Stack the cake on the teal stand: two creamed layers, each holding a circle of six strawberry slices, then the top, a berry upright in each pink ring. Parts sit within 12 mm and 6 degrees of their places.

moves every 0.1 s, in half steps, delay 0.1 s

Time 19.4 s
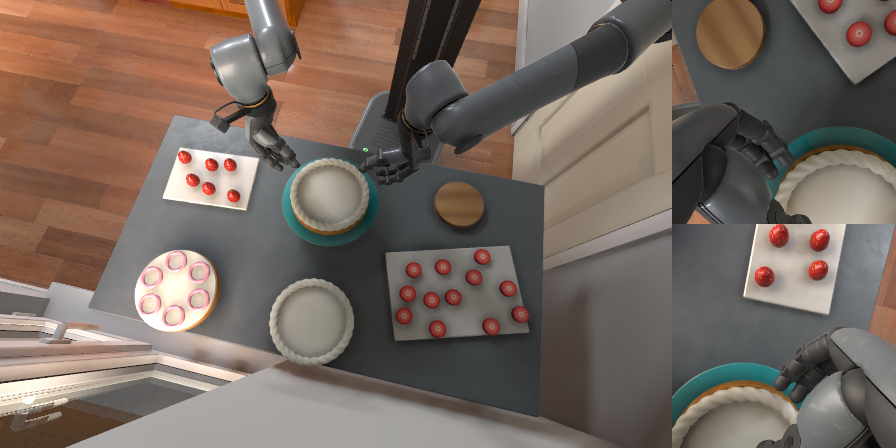C571 R476657338557567453448574543046t517516623i526578625m506578625r485578621e461616440 L521657333426567490434426492043t517483623i526423625m506423624r485423621e620589363

R501498504500506500500 L501500508
hold
hold
hold
R500500502
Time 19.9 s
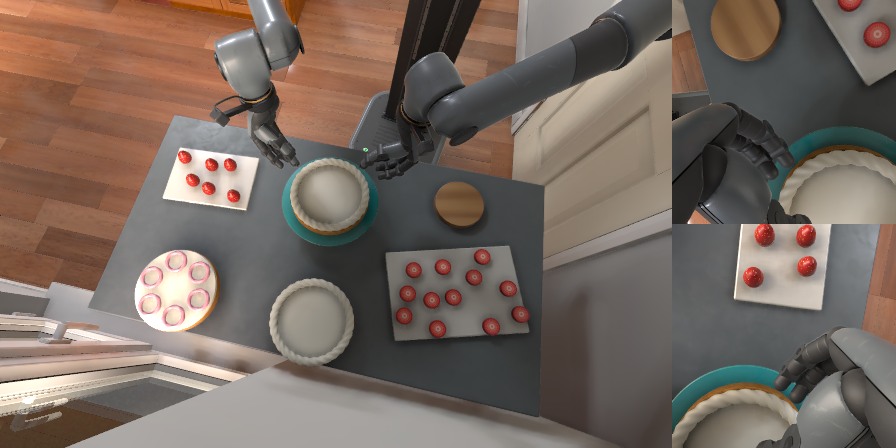C571 R476657338556567451449574544046t517516623i526578625m506578625r485578621e461616441 L521657334427567489434426489043t517483623i526423625m506423624r485423621e620588363

hold
hold
hold
B503500498
B510500492
B521500482
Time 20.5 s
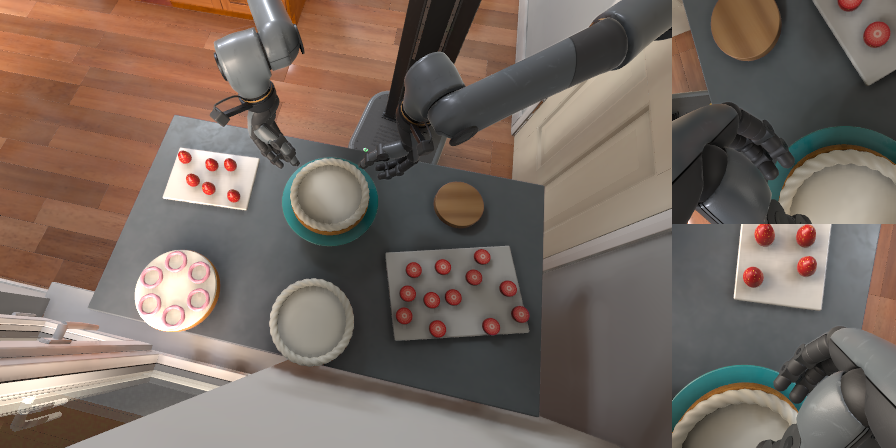C571 R475657338556567451449574544046t517516623i526578625m506578625r485578621e460616440 L521657334427567489434426489043t517483623i526423625m506423624r485423621e618588361

B532499472
R493508495 B542499463
R492508497 B549498458
L494502499 B554498455
R498498502 B558497452
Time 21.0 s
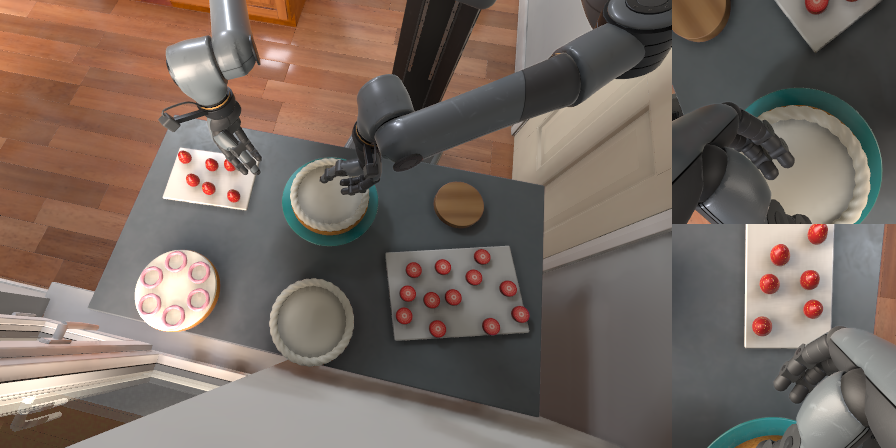C571 R449657333549567445455574550046t517516623i526578625m506578625r485578621e445616437 L493657323426567498433426498043t517483623i526423625m506423624r485423621e591588336

B560497452
B560497452
B557497455
B551498459
B544498465
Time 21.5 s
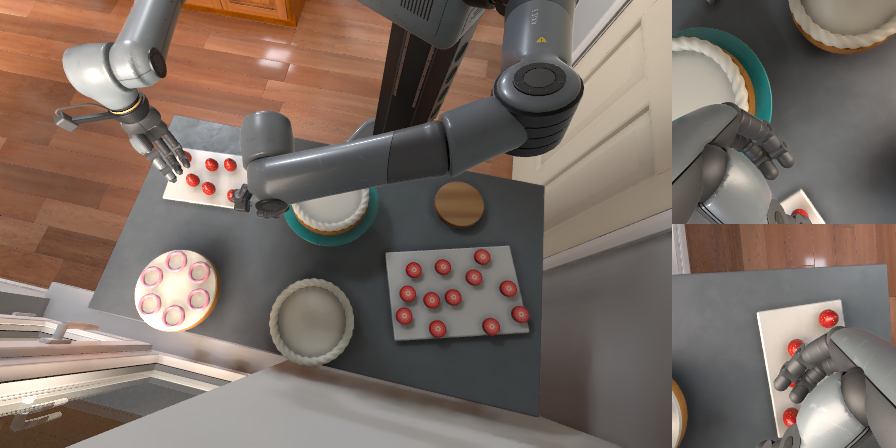C571 R409658331538567437465574558046t517516623i526578625m506578625r485578621e424616434 L450657313427567512433426510043t517483623i526423625m506423624r485423621e550588309

B535499472
L506496503 B525499479
R506496501 B514499489
R506496499 L508496501 B505499499
B500499512
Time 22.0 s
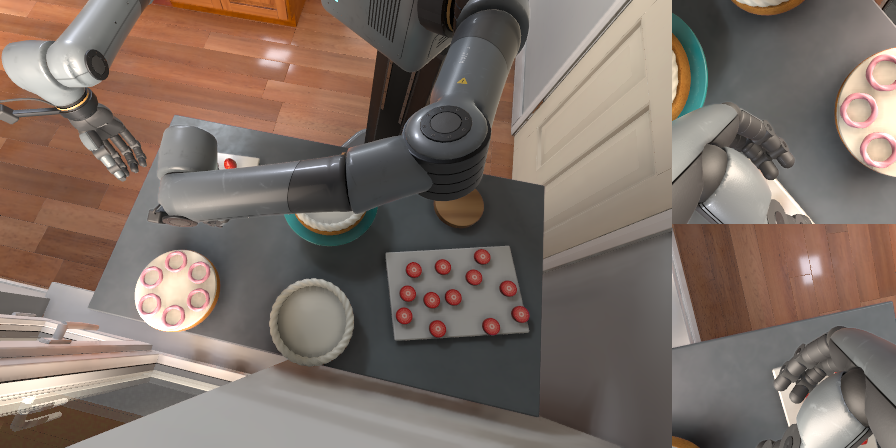C571 R391658333533567434470574560046t517516623i526578625m506578625r485578621e416616433 L431657311428568518434426515043t517483623i526423625m506423624r485423621e534588301

B499499526
R506498497 B500500540
L501502494 B500500552
R501502494 B500499563
L504500497 B500499569
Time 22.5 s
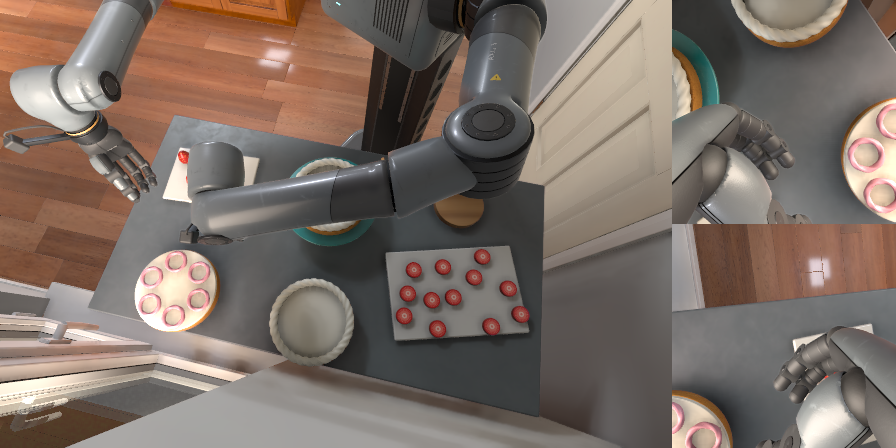C571 R405657314542567439462574556046t517516623i526578625m506578625r485578621e417616414 L447657298427567508433426506043t517483623i526423625m506423624r485423621e554588301

B500499573
B500499573
B500499570
R500500500 B501499563
B501499555
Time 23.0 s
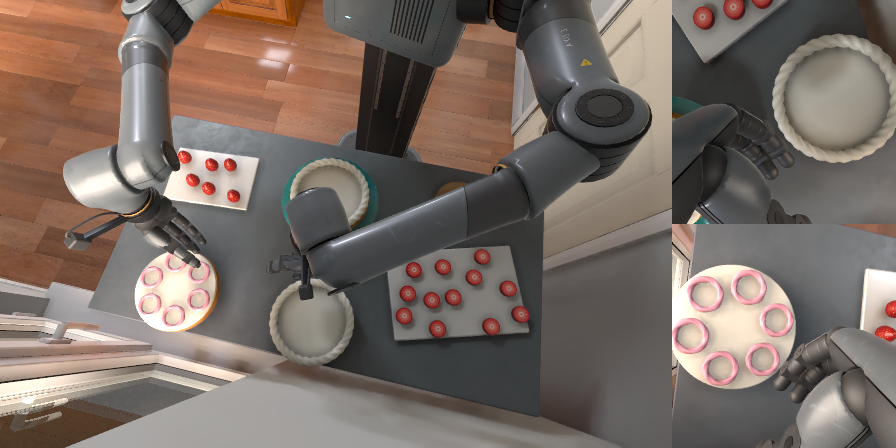C571 R439657282556567452449574544046t517516623i526578625m506578625r485578621e424616381 L485657278427567488434426488043t517483623i526423625m506423624r485423621e585588309

R498500502 B500499543
B500499530
R497498505 L497498505 B501499514
R492498503 L492500503
hold
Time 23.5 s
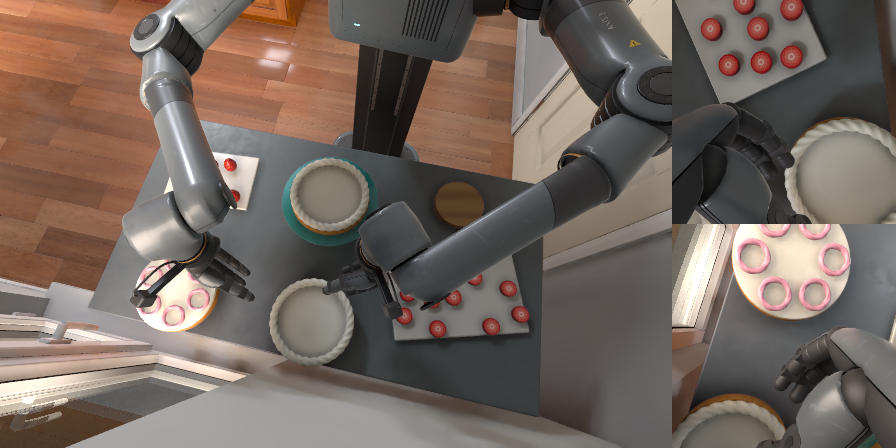C571 R457657271562567459444574537046t517516623i526578625m506578625r485578621e428616370 L503657272429567479436426480043t517483623i526423625m506423624r485423621e596588314

R498502500 L498500500
hold
hold
hold
hold
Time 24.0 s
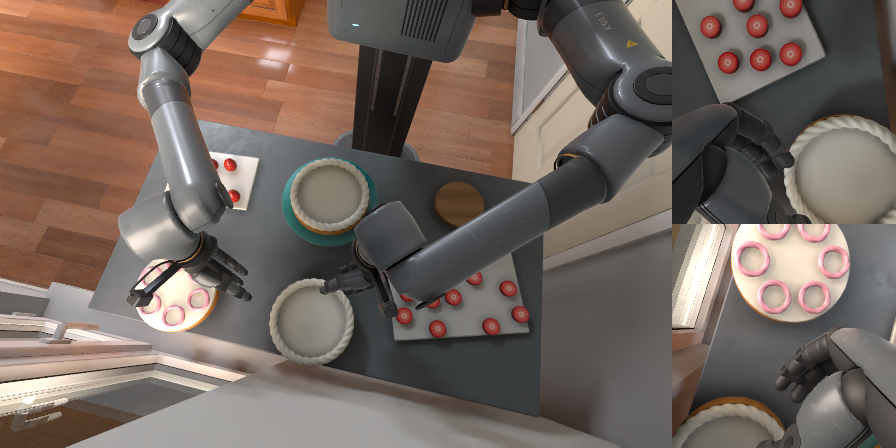C571 R456657271562567459444574537046t517516623i526578625m506578625r485578621e428617371 L502657272429567479436426481043t517483623i526423625m506423624r485423621e596588314

B500500500
Lt500502501i500498501m500501500
Lt500508502i501491502m500512495r501507498
Lt500518501i502482501m500527477r502526485
Lt500525499i502476499m500529463r502535465
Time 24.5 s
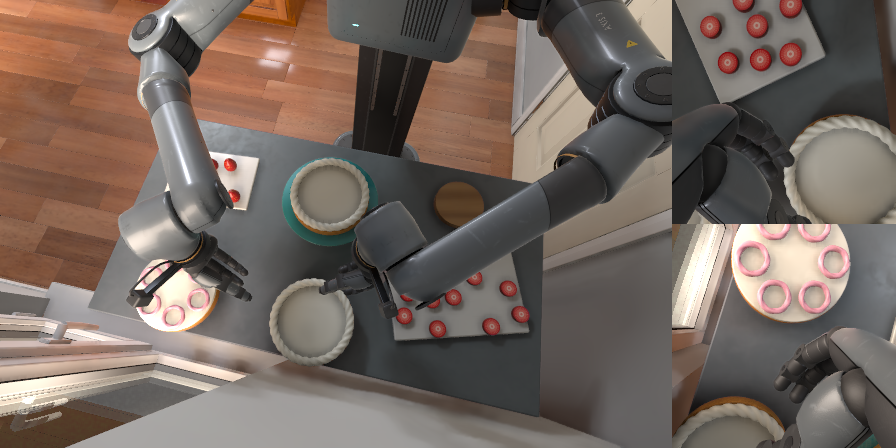C571 R456657271562567459444574537046t517516623i526578625m506578625r485578621e428617371 L502657272429567479436426481048t517488625i527417626m506430621r485427620e596588314

Lt500522497m500520460r501527456
Li501489498m500508477r500512465
Lm500503490r500502479
Lm500501494
Li500501500m500500495r500500495
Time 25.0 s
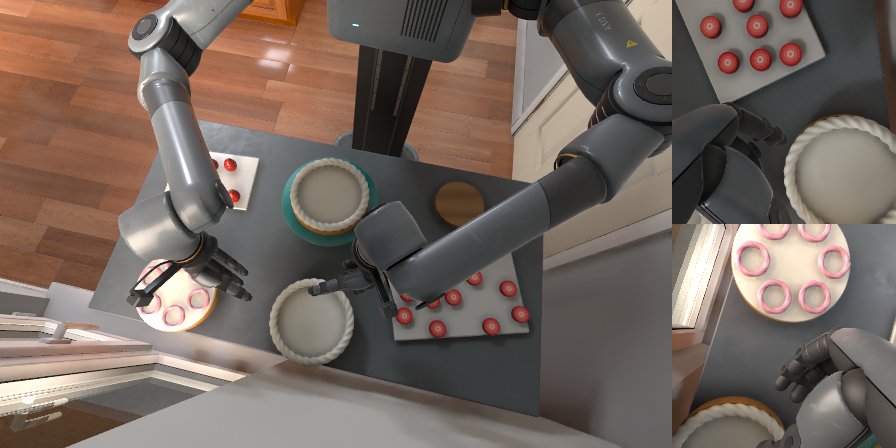C571 R456657271562567459444574537046t517516623i526578625m506578625r485578621e428617371 L502657272429567479436426481070t517512622i529395624m506457579r487460570e596588314

L513506504499506494500t500495502i499505501
L534514512498518482500t500489502i499510501
L546520514495524476500i499510500
L549520516494526475500t500490501
L549522518496526474500t500490500i499506499
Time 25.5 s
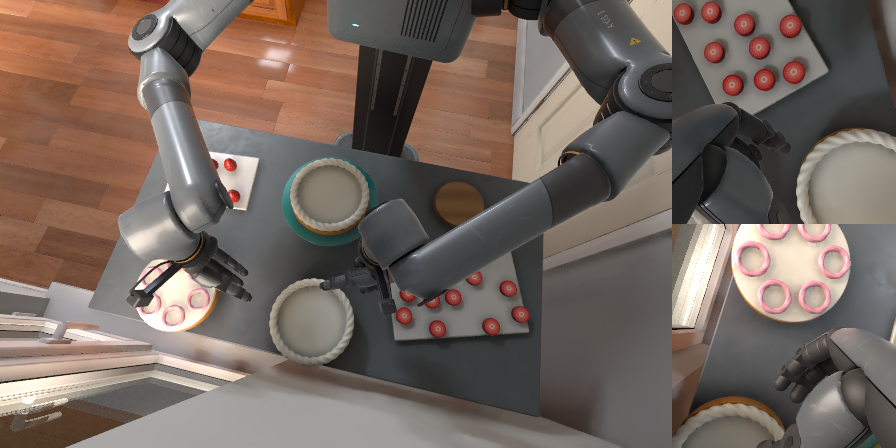C571 R456657271562567459444574537046t517516623i526578625m506578625r485578621e428617371 L509661275436576486425435492053t517502624i528409626m506456575r487460567e598586315

L547522516496526474500t500491499i499509499
L549526516496526474500t500491500i500503500
L547526516496526474500t500497500i500504500
L547526516496524472500i500501500
L547526518496524472500t500498500i500506500m500500499r500500499
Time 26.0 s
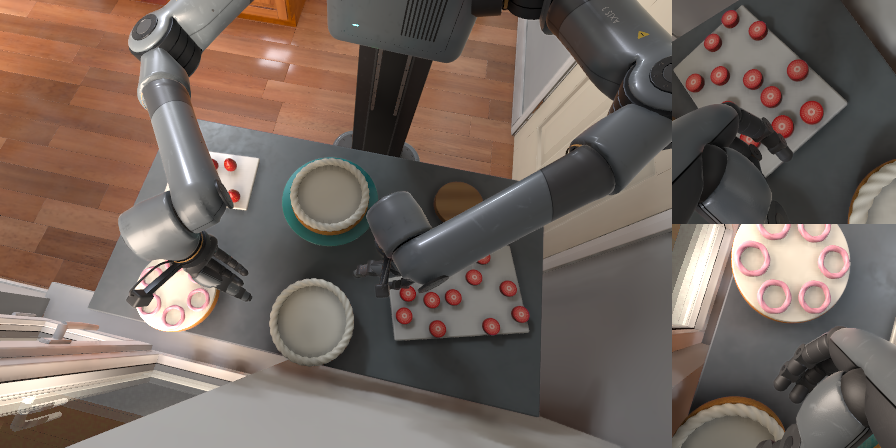C571 R456657271562567459444574537046t517516623i526578625m506578625r485578621e428617371 L523668280454589497412455514039t517491624i527416625m506456575r487460567e599584315

L545528518496526474500t500500499i500502500m500499500r500500501
L545528516494526475500t500498500m500500501r500500501
L543530516494526475500t500501500i500501500m500500501r500500501
L543532516496526474500t500496500i500505499m500500499r500500498
L543534516496526474500t500499500i500499500m500500499r500500499
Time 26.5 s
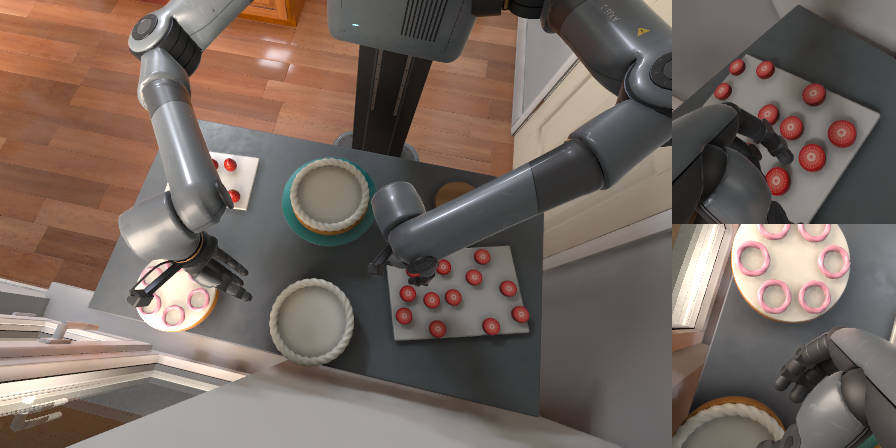C571 R456657271562567459444574537046t517516623i526578625m506578625r485578621e428617371 L536676284477597501410478538036t517491624i527419625m506456575r487460567e599583315

L541534517496524474500t500497500i500502500
L534536515497522476500t500501500i500497500m500500501r500500501
L526540511495520478500t500501500
L517532508496516484500t500501500i500498500
L506514503
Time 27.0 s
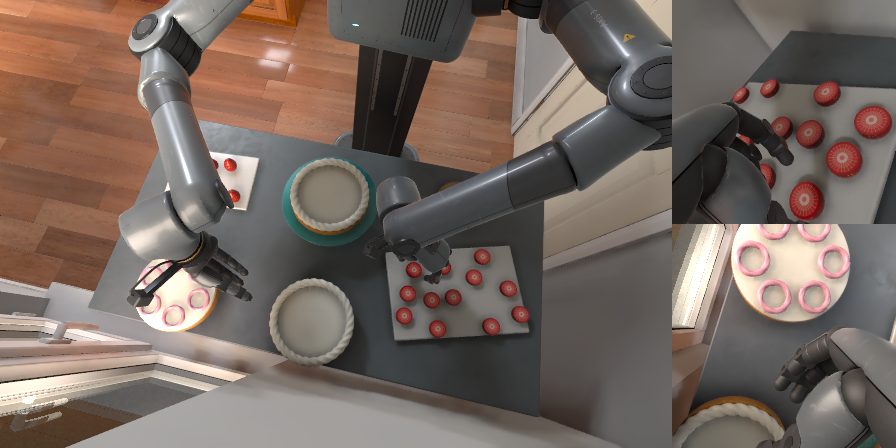C571 R456657271562567459444574537046t517516623i526578625m506578625r485578621e428617371 L546686288499600500418499557035t517489624i527419625m506456575r487460567e595585314

hold
hold
L502502500
L504514499
L504524501502498500500
L502524502e490510497
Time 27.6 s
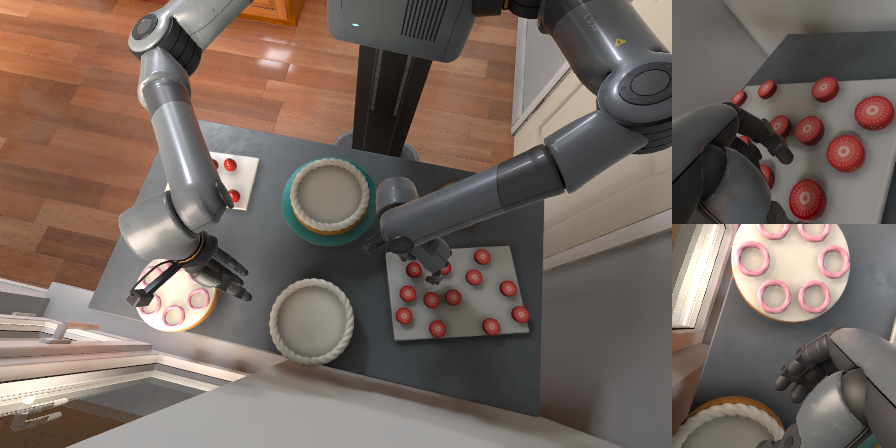C571 R456657271562567459444574537046t517516623i526578625m506578625r485578621e428617371 L547689288500600500419500558036t517489624i527418625m506456575r487460567e594587314

L500520500
L500514500
L502512502
hold
hold
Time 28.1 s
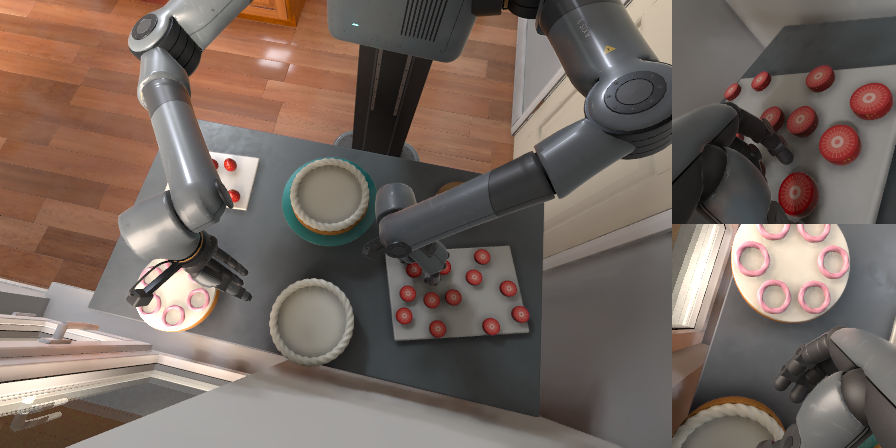C571 R456657271562567459444574537046t517516623i526578625m506578625r485578621e428616371 L547693288500600500418500558036t517489624i527418625m506456575r487460567e593589314

hold
L500504502t500495500i500505500
L500500502
hold
L500500500t500496500i500505500
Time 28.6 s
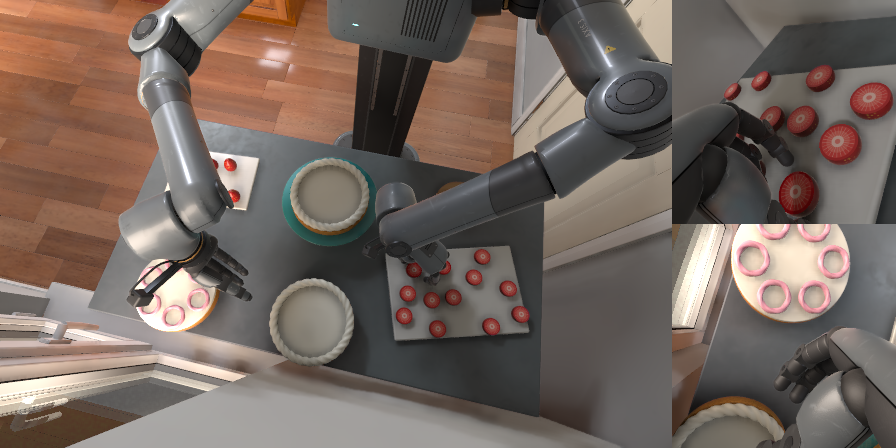C571 R456657271562567459444574537046t517516623i526578625m506578625r485578621e428617371 L547693288500600500418500558030t517486624i526422625m506456575r487460567e593588314

Li500505500
Lt500497500i500505500
Lt500496500i500505500
Lt500496500i500505500
Lt500496500i500505500
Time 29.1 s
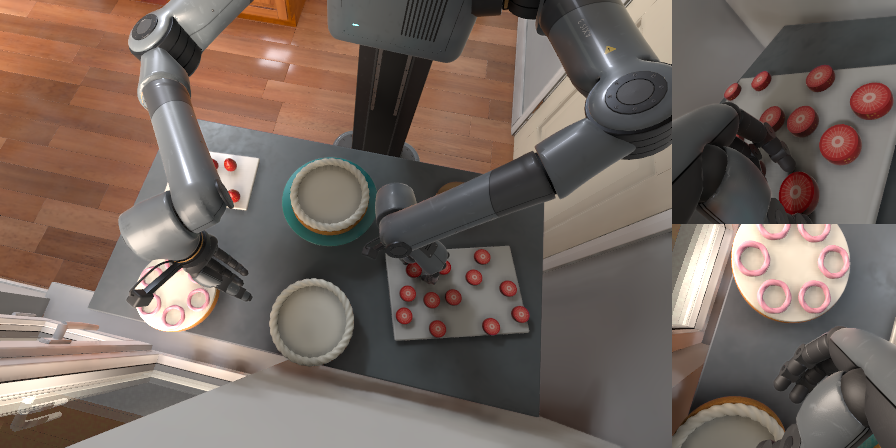C571 R456657271562567459444574537046t517516623i526578625m506578625r485578621e428616371 L547693288500600500418500558023t517482624i526428625m506456575r487460567e593588314

Lt500496500i500505500
Lt500495500i500505500
Lt500498499i500503499m500500499
L500486500500502500500t500494499i499506498m500500497r500500497
L500460500500506500500
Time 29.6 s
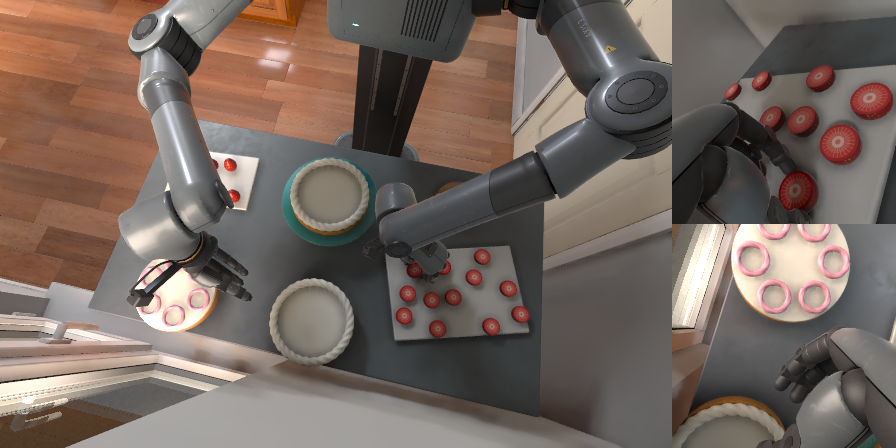C571 R456657271562567459444574537046t517516623i526578625m506578625r485578621e428616371 L547692288500600500419500558019t517479624i525432625m506456574r487460566e593588314

L498430500500514500500t501493499i500506499m500500497r500500497
L493408505500524502500m500500497r500500497
L476404517500532502500m500500497r500500497
L454414531500534500500t501493499i499506499m500500497r500500497
L433436543500532498500
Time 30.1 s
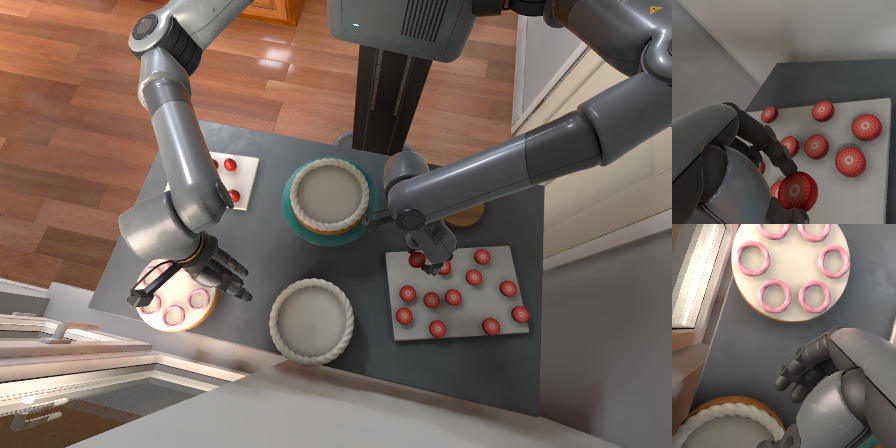C571 R457657271562567459444574537046t517516623i526578625m506578625r485578621e428616370 L542669291499600500434500575017t516477623i525433625m506456569r487460561e599573318

L417460554500532498500i499507498m500500497r500499497
L409478559500534500500
L407488561502534500500e431488499
L410492563502534502500t502494499m500500498r500499499
L408496563500534502500
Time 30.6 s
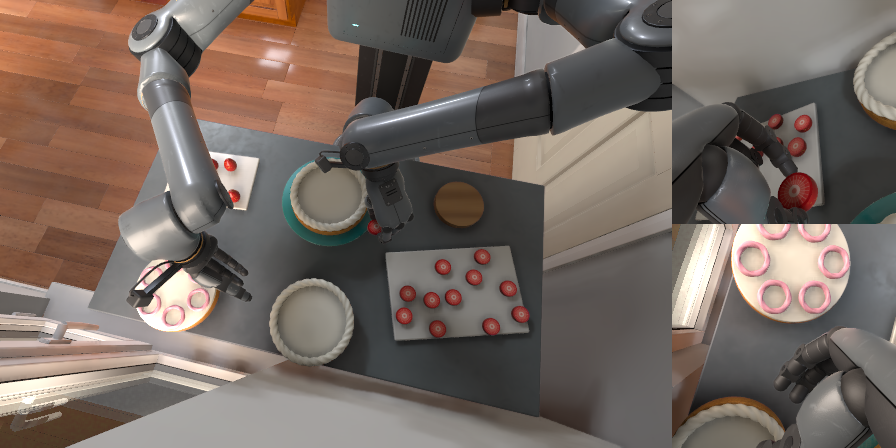C571 R456657271562567459444574537046t517516623i526578625m506578625r485578621e428617370 L518663307500600500461500592016t516477623i525434624m506456566r487459558e583569318

L407500561500534502500
L409504561500532500500
L409508561500532500500
L413512558500532502500
L428518548500528502500
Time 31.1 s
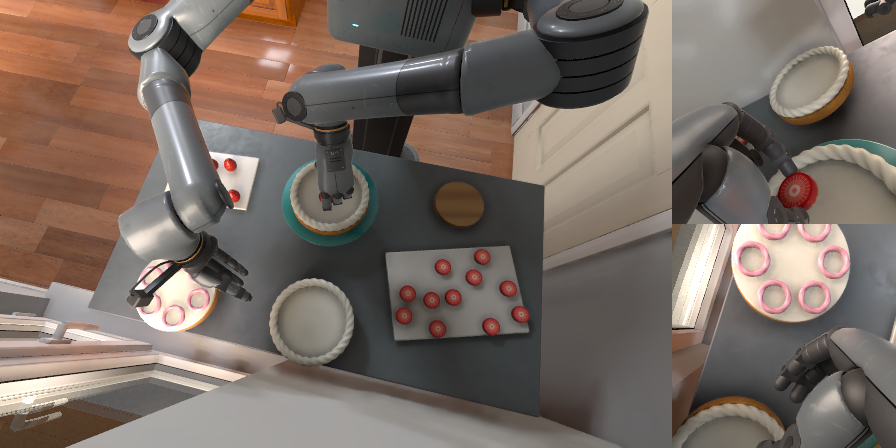C571 R456657271562567459444574537046t517516623i526578625m506578625r485578621e428617370 L493664324501600500491500600015t517477623i525434624m506456565r487458558e563572321

L456526530500518502500
L478524515500510502500
L495512505
hold
L502500500
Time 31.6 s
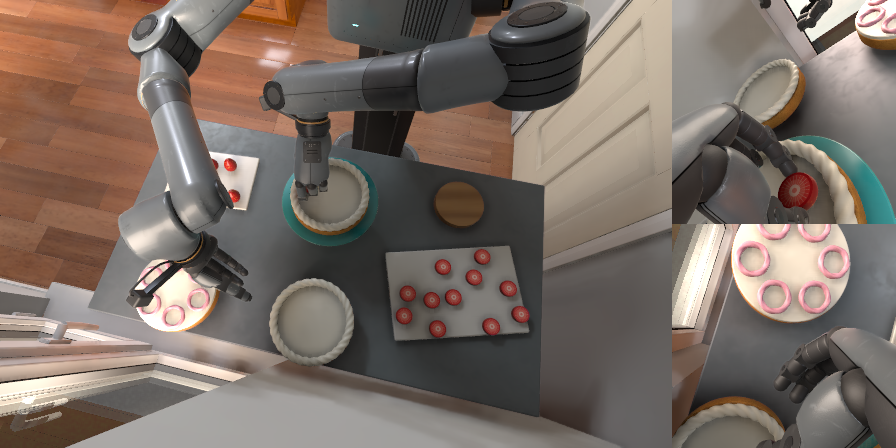C571 R456657271562567459444574537046t517516623i526578625m506578625r485578621e428617370 L487669329500600500501500600015t517477623i525434624m506456565r487458558e557575322

hold
hold
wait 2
L502500498
hold
L500500500
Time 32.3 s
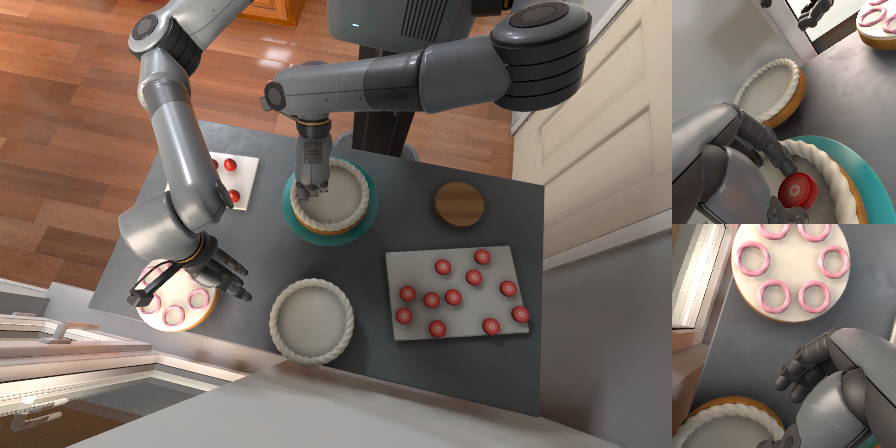C571 R456657271562567459444574537046t517516623i526578625m506578625r485578621e428617370 L487669328500600500500500600015t517477623i525434624m506456565r487458558e557575322

hold
L500502502
L500510502
L503518504
L502518502
L500514502
hold
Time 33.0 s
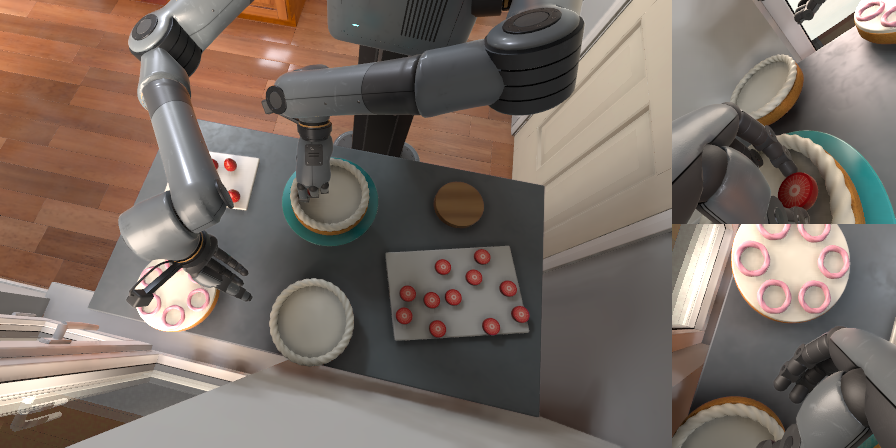C571 R456657271562567459444574537046t517516623i526578625m506578625r485578621e428617371 L487672329500600500500500600015t517477623i525434624m506456565r487458558e556577322

L500502500
hold
hold
L500504500t500496499i500504499
L500506500t500499500i500501500
Lt500501500i500499500
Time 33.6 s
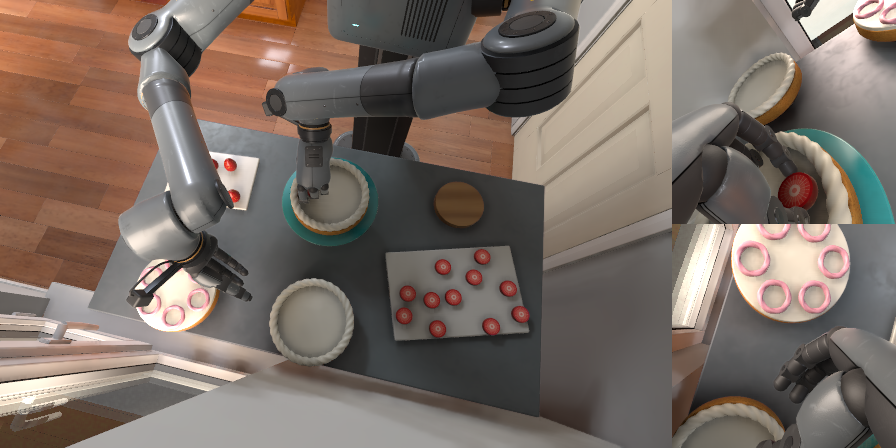C571 R456657271562567459444574537046t517516623i526578625m506578625r485578621e428617371 L487674329500600500500500600015t517477623i525434624m506456565r487458558e555578322

Lt500501500i500499500
Lt500502500i500498500
L502496500t500502500i500498500
L502486500t501506500i501493500m500500502r500500501
L504476499t500511500i501488500m500501505r500501505
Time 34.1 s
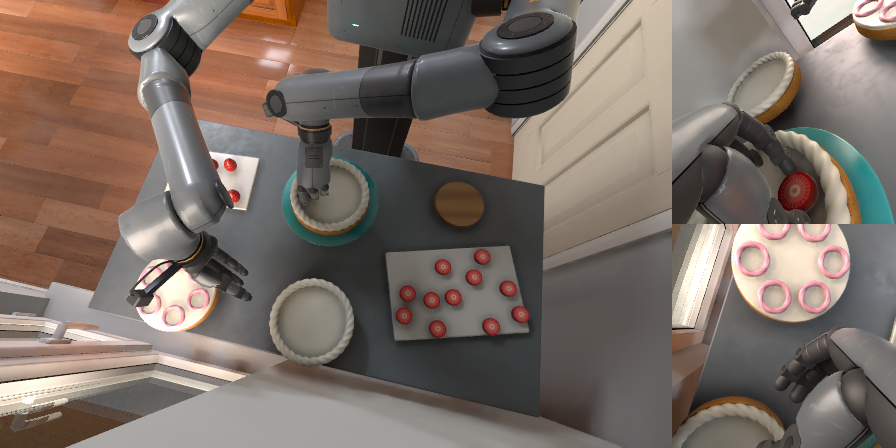C571 R456657271562567459444574537046t517516623i526578625m506578625r485578621e428617371 L488673329500600500500500600020t516480623i526431625m506456565r487458558e556577322

L525472489500506500500t500509500i501489500m500501507r500502506
L553474473500510500500m500500506r500501506
L577482457500514500500i500497500m500499505r500501504
L592488451500518500500
L600492448500520500500r500500502
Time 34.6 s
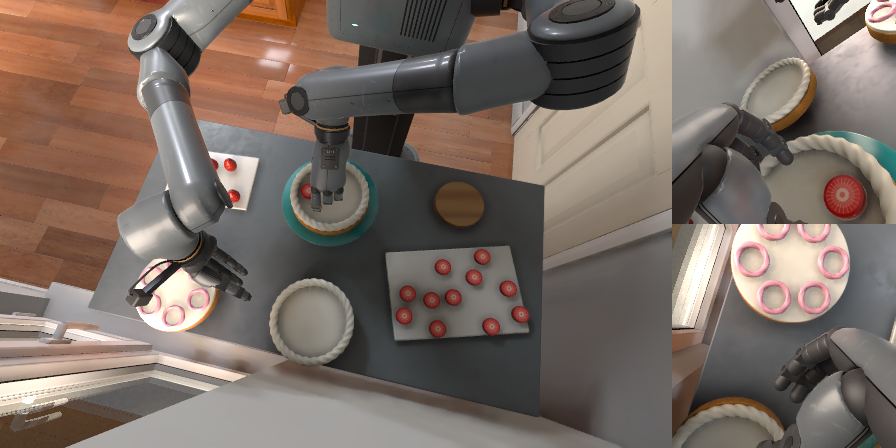C571 R456657271562567459444574537046t517516623i526578625m506578625r485578621e428617371 L500667322500600500509500600035t517489623i527419625m506456573r487460565e575569319

L598494450500520500500m500500501
L598496450500520500500
L598498450500520498500
L598504450500520498500e616490539
L598508448500518500500e613494547
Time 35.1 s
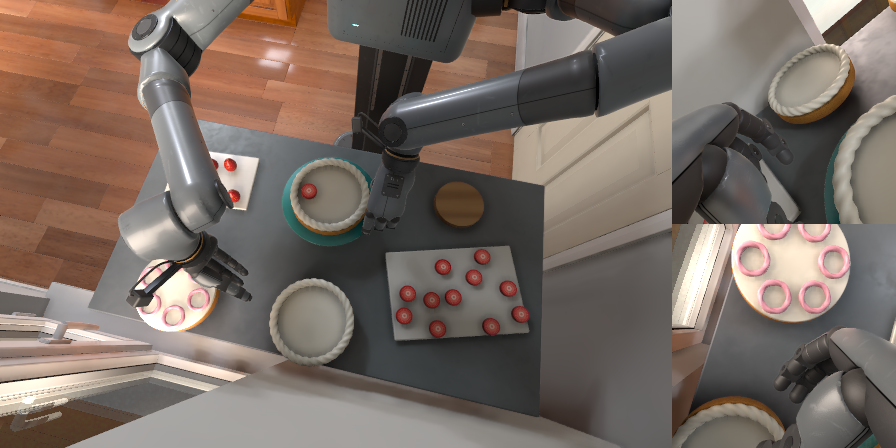C571 R456657271562567459444574537046t517516623i526578625m506578625r485578621e428617370 L527666308500600500528500596035t516490623i527419625m506456575r487460567e609565324

L598510448500518500500e606504552
L598514448500518500500e596512555
L598520448500520500500e595530560
L594528451500520500500e582544555
L583548458500520498500e551540533
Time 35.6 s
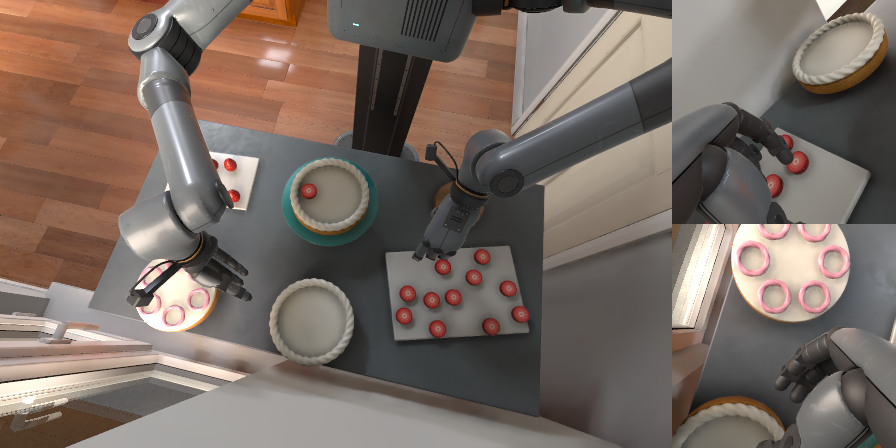C571 R456657271562567459444574537046t517516623i526578625m506578625r485578621e428617371 L553670294499600500545500589035t516489623i527419625m506456575r487460567e635571339

L564568467500518498500e525538509
L534574481500516500500
L511566492500512500500
L500538500
hold
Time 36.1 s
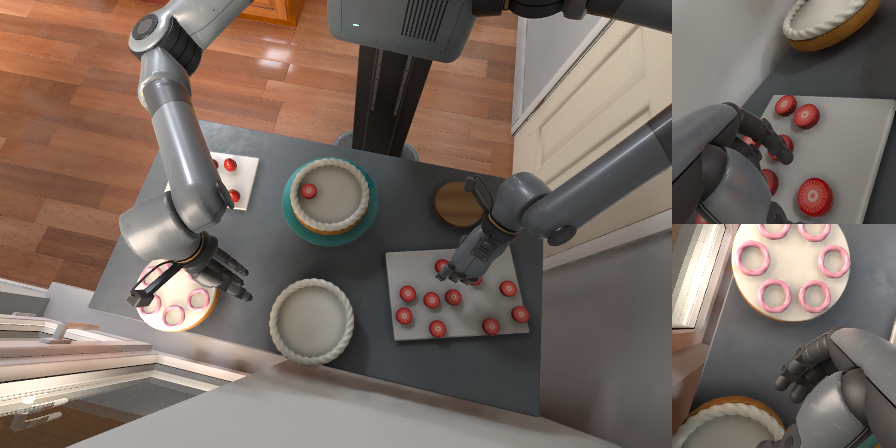C571 R456657271562567459444574537046t517516623i526578625m506578625r485578621e428616371 L565687288500600501558499582035t517489623i527419625m506456575r487460567e636579337

hold
hold
hold
hold
L495512497t500495500i499505500
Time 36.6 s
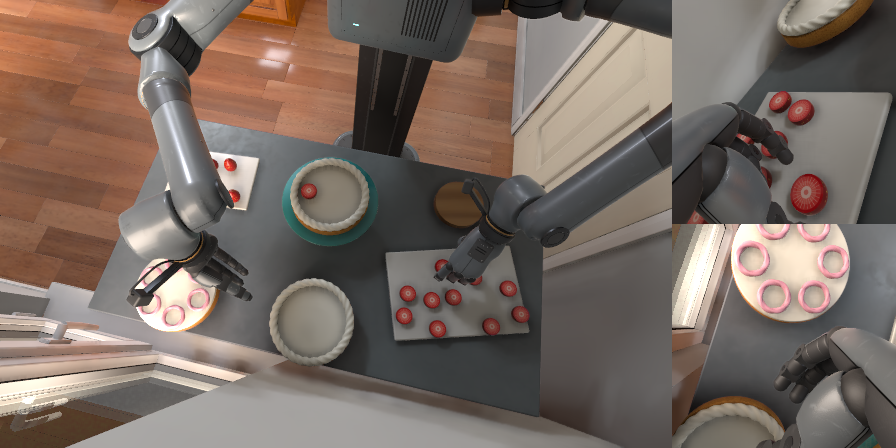C571 R456657271562567459444574537046t517516623i526578625m506578625r485578621e428616371 L565687288500600500558500582035t517489623i527419625m506456575r487460567e637579337

L494522497
L495526497
L500522498t500496500i499505500
L500512500
Lt500497500i499504500
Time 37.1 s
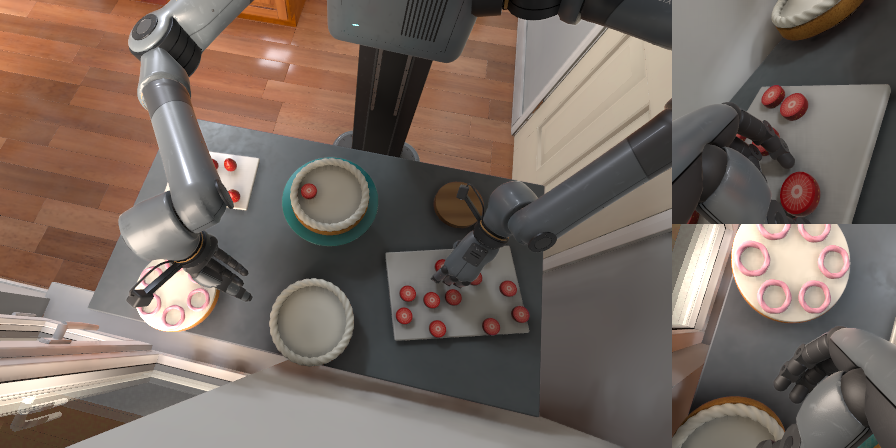C571 R456657271562567459444574537046t517516623i526578625m506578625r485578621e428616371 L564693287500600500557500582027t517484623i526425625m506456575r487460567e635582334

Lt500496500i499504500
Lt500496500i499504500
Lt500496500i499504500
Lt500496500i499504500
Lt500496500i499505500
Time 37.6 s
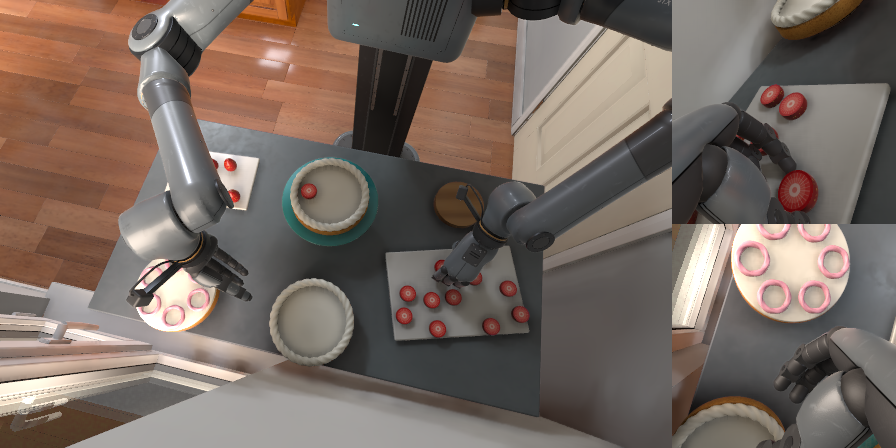C571 R456657271562567459444574537046t517516623i526578625m506578625r485578621e428616371 L564693287500600500557500582020t517479623i526430625m506456575r487460567e635582334

Lt501499500i500502500
L502498502500502500500t501495499i500506498m500500498r500500498
L502476502m500500497r500500497
L496448501500504500500t500492499i499507499
L483424508500508500500m500500497r500500497
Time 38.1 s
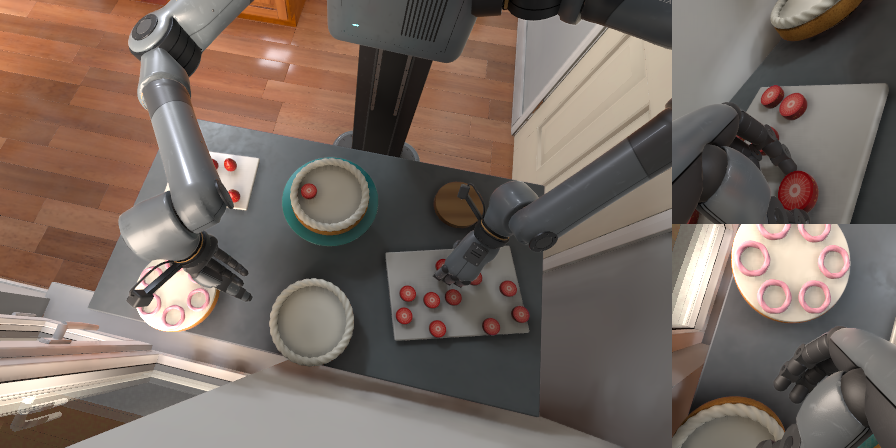C571 R456657271562567459444574537046t517516623i526578625m506578625r485578621e428616371 L564689287500600500558500581018t517478623i525432624m506456573r487460565e636579336

L469414522500512500500m500500497r500500497e519470534
L447426538500514500500i499507498m500500497e511484521
L428446550500514500500t502494499m500500497r500500497e492486497
L417464558500514500500
L413474560502514500500m500500497r500499497
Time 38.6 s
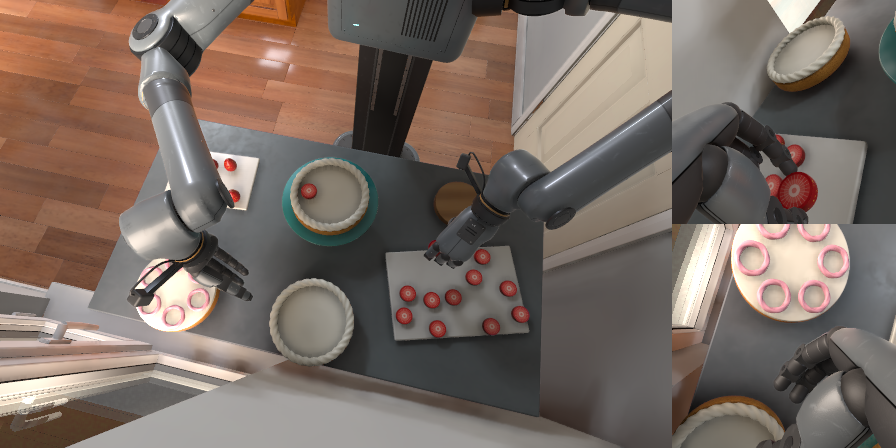C571 R456657271562567459444574537046t517516623i526578625m506578625r485578621e428617370 L551671297500600500567500574016t516477624i525433625m506456568r487459561e636573339

L412480563502514500500
L412482563500514500500
L414484562500514500500
L412488563500514502500e427488455
L412492563500514502500
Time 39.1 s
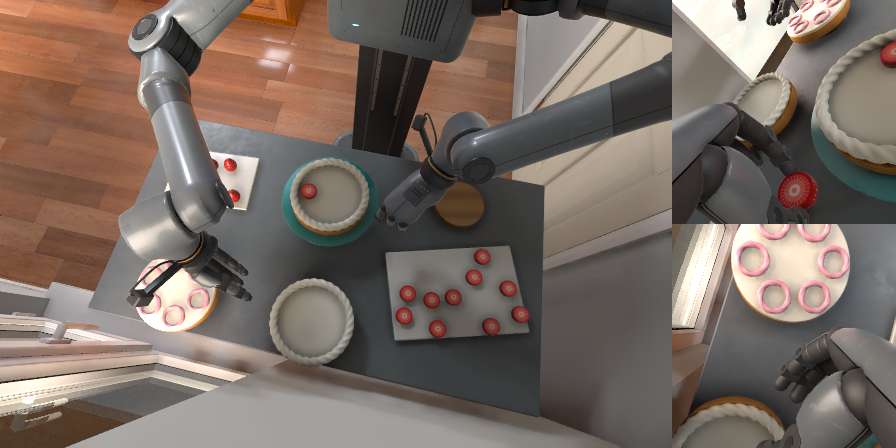C571 R456657271562567459444574537046t517516623i526578625m506578625r485578621e428617371 L527666314500600500577500564015t517476623i525433625m506456566r487459558e619571327

L410494563500514500500
L412496563500514500500
L414500562500514502500
L415510560500514502500
L425520555500512502500
